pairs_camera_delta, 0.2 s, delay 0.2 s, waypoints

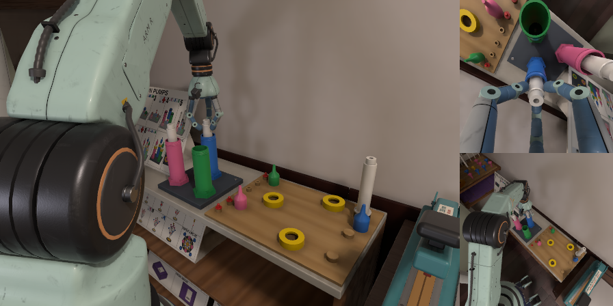R -71 -86 857, 5 92 39, -78 -21 59, 28, tips 0 -23 145, 19 11 145, -18 11 145. Base. Camera 448, -5 -92 -40

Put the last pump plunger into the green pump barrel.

position x=-1 y=-18 z=-8 rotation rx=+0.1 ry=+0.5 rz=+0.6 grip=+8 thumb thumb_x=+0 thumb_y=-3 thumb_z=+1 index index_x=+3 index_y=+2 index_z=+1 middle middle_x=-4 middle_y=+2 middle_z=+1 | base forward=+0 left=+0 turn_left=+0.0
